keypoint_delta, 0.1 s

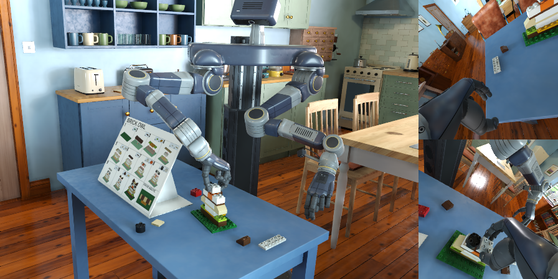R 35 516 1196, -1 100 0, 89 0 45, 25, tips 16 26 124, 24 66 126, 7 67 125, -10 43 56, -22 42 51. L 369 584 1164, 1 100 0, 53 0 85, 47, tips 15 -16 124, 24 -77 125, 6 -77 125, -10 -40 66, -21 -39 60. Base. Camera 641, 1 28 96, 100 -3 0

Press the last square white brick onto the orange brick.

R499503501513500506487500493t504533487i497482494m499484493r500499500l500500500 L500500500502500503498500496t500500500i500500500m500500500r500500500l500500500 B500500500
